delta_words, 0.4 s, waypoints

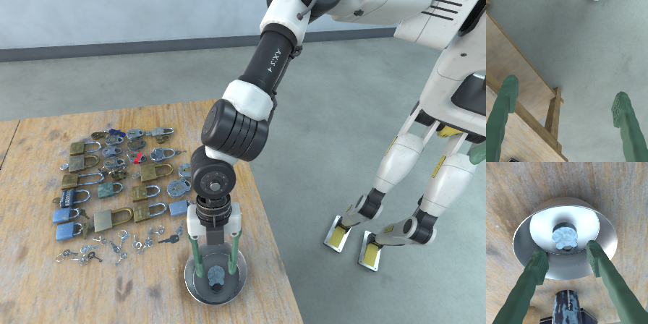R -22 586 178, 3 94 -35, 99 1 11, 52. L 486 311 254, 0 100 0, 86 0 -51, 124. Camera 655, 5 78 63, 100 -6 0

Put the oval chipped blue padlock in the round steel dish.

R right 17 up 73 away 15 tipaway 0 open 28 L right 0
